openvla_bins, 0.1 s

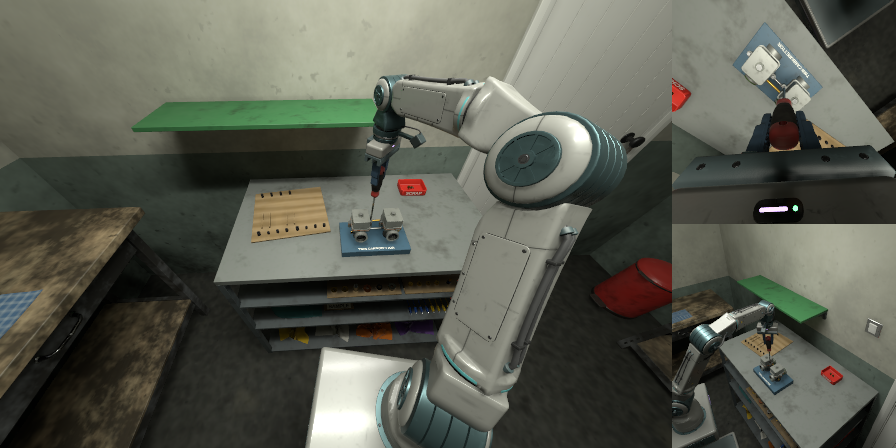R 124 -137 661, -2 69 73, -61 57 -56, 31. Camera 672, 0 -69 -72

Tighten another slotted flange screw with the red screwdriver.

126 128 128 128 159 158 53
